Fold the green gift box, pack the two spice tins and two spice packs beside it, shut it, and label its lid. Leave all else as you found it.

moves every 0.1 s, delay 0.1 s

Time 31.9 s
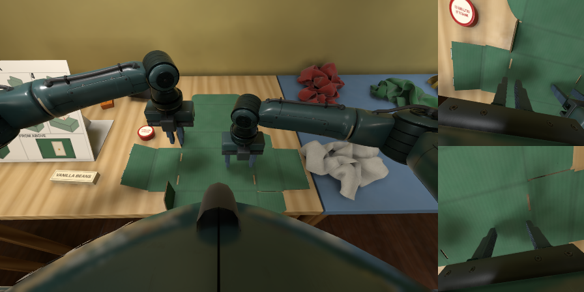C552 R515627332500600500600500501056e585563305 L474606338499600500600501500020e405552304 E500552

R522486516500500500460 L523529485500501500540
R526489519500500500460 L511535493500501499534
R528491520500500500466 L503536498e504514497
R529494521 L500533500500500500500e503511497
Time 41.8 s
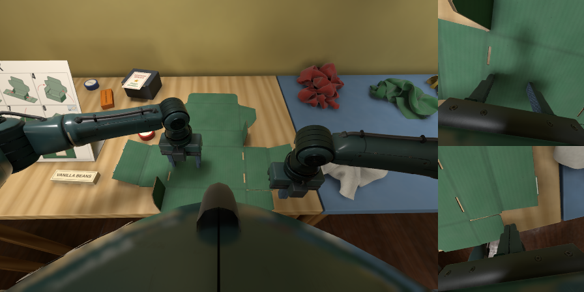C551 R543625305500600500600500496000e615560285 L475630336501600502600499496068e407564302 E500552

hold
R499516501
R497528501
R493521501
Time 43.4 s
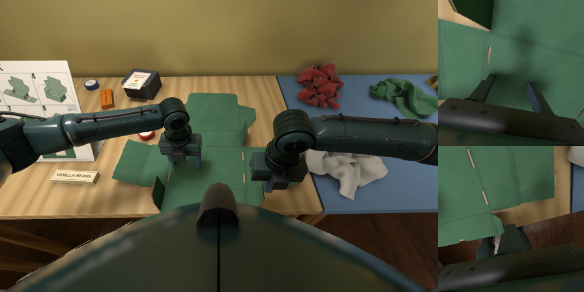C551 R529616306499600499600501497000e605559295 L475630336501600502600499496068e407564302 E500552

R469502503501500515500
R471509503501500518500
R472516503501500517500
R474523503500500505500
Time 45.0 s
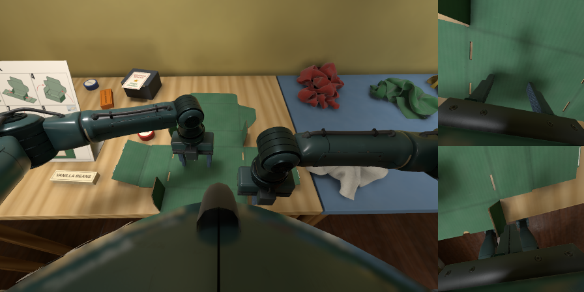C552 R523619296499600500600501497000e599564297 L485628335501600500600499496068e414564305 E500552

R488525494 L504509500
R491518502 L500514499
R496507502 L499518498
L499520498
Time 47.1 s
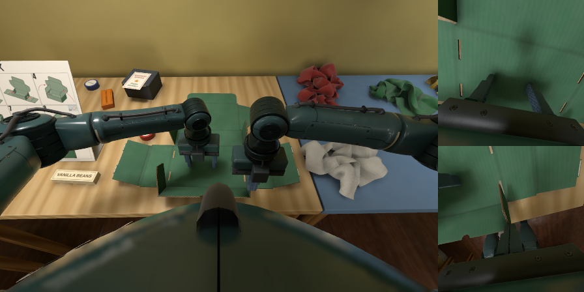C551 R520613307499599489600501497000e596561302 L488630336501600502600499497067e418565307 E500552

R502506529498500500500
R502509524
R501508515
hold
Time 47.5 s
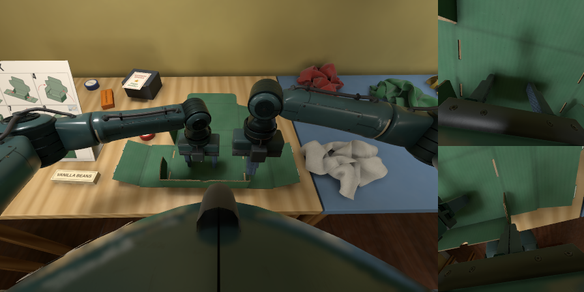C551 R521613318499599486600501497000e594560303 L488630336501600502600499497067e418565307 E500552

hold
hold
R506493505
R510483512500500500500
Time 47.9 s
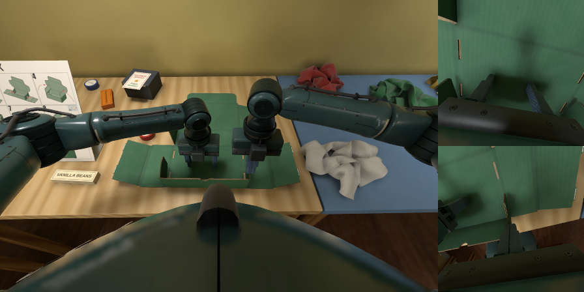C551 R521613318499599486600500497000e593560303 L488630336501600502600499497067e418565307 E500552

R511483532503500500500
R510490551506500500500e497485506
R509494560508499500500
R509497562508499499500
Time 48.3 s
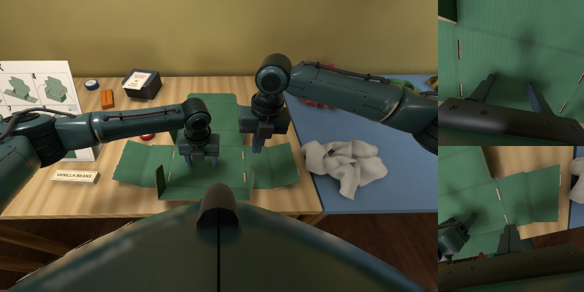C551 R526606334499600493600501497000e594555304 L488630336501600501600499497067e418565307 E500552

R506502562509499500500
R504507562511500500500
R502513562512500500500
R499519559511500500500e475501510
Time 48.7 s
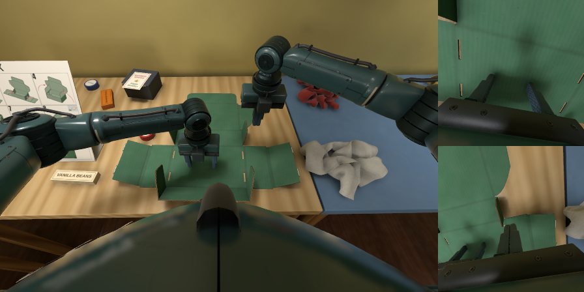C551 R528607360500600507600501498000e588553308 L488630336501600501600499497067e418565307 E500552

R494532547
R489541533
R487541514496500500500
R487532500492500500500
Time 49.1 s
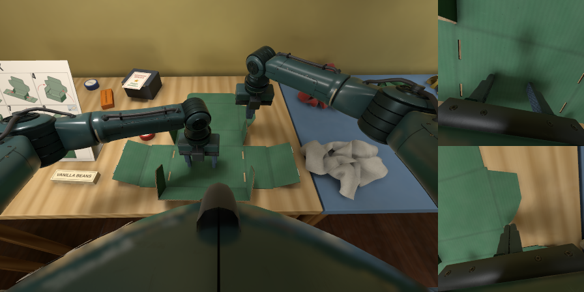C551 R525621377500599513600501498000e574556312 L488630335501600501600499497067e418565307 E500552

R491519496494500500500
hold
hold
hold
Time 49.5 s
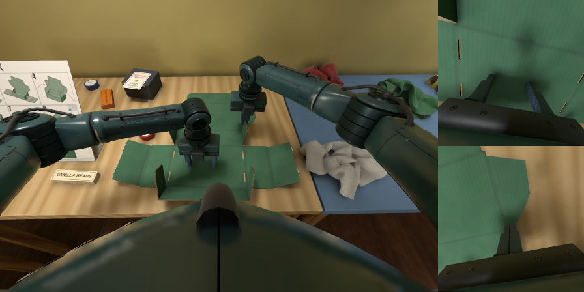C551 R522627375500600506600500498000e566559313 L488630336501600501600499497067e418565307 E500552

hold
hold
R500503502
R500504503
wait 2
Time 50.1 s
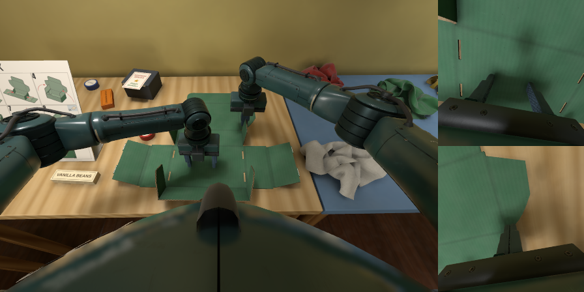C551 R522627376500600506600500498000e566559312 L488630336501600501600499497067e418565307 E500552

hold
R500499498
R500495495
R500492495500500500500
R500491495501500500500
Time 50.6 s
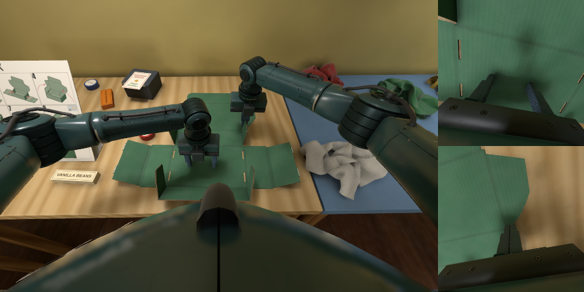C551 R522626374500600506600500498000e568559312 L488630336501600501600499497067e418565307 E500552

R499489492504500500500
R499486488506500500500
R499486483507500499500
R499487478508500499500e526494494
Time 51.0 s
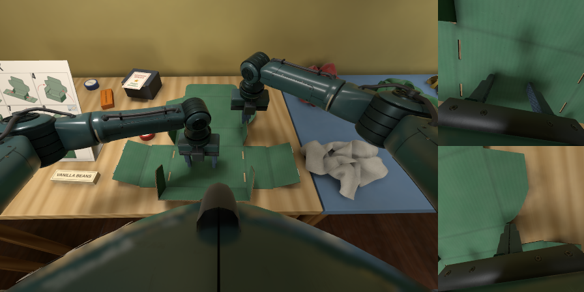C551 R522619371500599514600501497000e576557311 L488630335501600501600499497067e418565306 E500552

R499491473508500500500e526494493
R500495471507500500500e524499491
R499500470507499499500e520502491
R499505471507499499500
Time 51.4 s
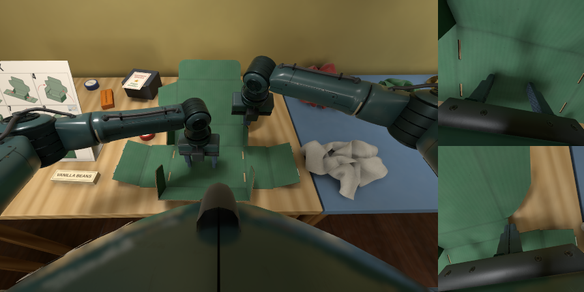C551 R522613362500596529600501497000e587555308 L488630336501600501600499497067e418565307 E500552

R500509473504500499500
R500511478501500499500
R500511488
hold
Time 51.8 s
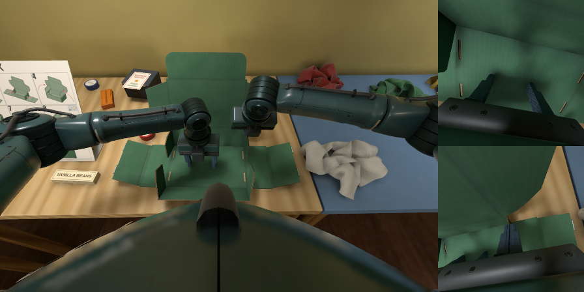C551 R521612351500592539600500498000e592556305 L488630336501600502600499497067e418565307 E500552

R501508500498500500500
hold
hold
R500509499 L499520497499501500463
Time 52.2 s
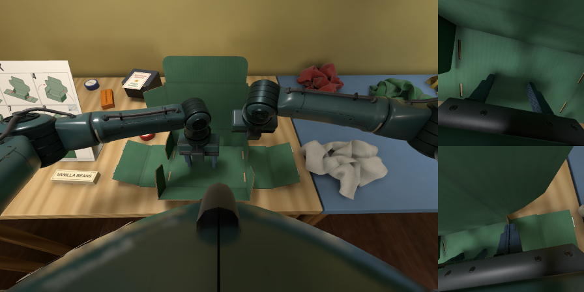C551 R521612350500592538600501498000e593557305 L488630336501600502600499497067e418565307 E500552

R500510496 L499518497
R501510497 L499508497499500500500
L496498497
L482492496502500500500
